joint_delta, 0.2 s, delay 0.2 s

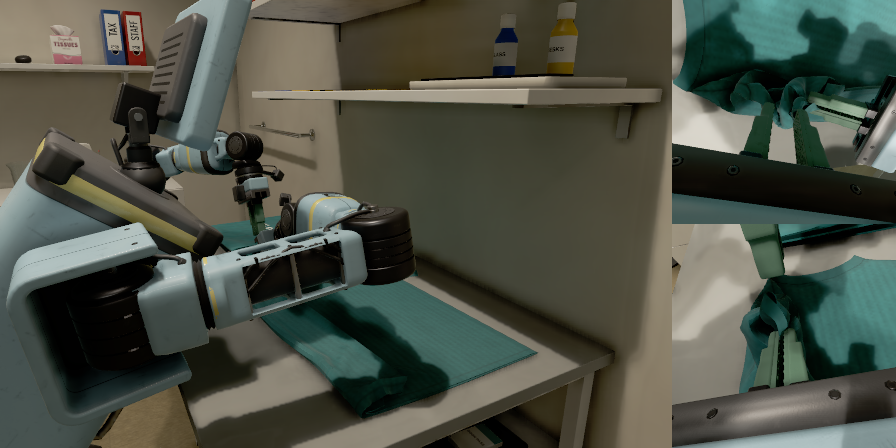R joints 134 12 -98 102 102 -30 -7, 441 179 865, -4 79 -61, 100 6 0, 3. L joints 144 65 -89 119 116 -85 56, 443 244 913, 1 -33 -94, 0 -94 33, 22. Torso joints 254. Base. Camera 55 -799 1236, 48 83 -27, 86 -50 0

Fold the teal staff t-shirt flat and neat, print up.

R500500500500500500500501 L526501524490526454507500 B500500500
